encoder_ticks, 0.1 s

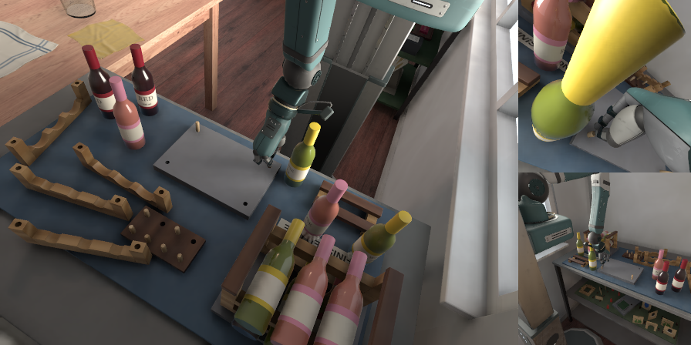R joints 9 69 126 -43 0, 407 -38 862, -17 3 -99, 97 -15 -17, 0, tips 13 40 123, 21 46 124, 6 45 64. Torso joints 870. Base. Camera 839 97 1427, -56 -19 -81, -49 86 13
2147,2836,3485,1561,2047,0,13,40,123,21,46,124,6,45,64,870,0,0,2048

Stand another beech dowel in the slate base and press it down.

2150,2796,3503,1574,2045,0,14,40,121,20,51,124,6,44,68,870,0,0,2048
